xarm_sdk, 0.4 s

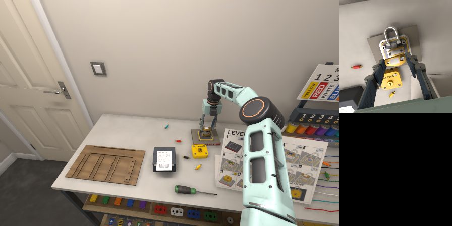R 704 2 111, -1 1 -100, 14 -99 -1, 54. Base. Camera 5 146 773, 77 10 -63, 13 -99 0
arm.set_servo_cartesian([703.7, 2.4, 110.7, -179.3, 0.6, 8.0])
arm.set_gripper_position(335)
base.move(0.0, 0.0, 0.0)

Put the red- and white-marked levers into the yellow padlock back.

arm.set_servo_cartesian([709.6, 0.7, 91.7, -179.9, -0.1, 8.1])
arm.set_gripper_position(287)
base.move(0.0, -0.2, 0.0)
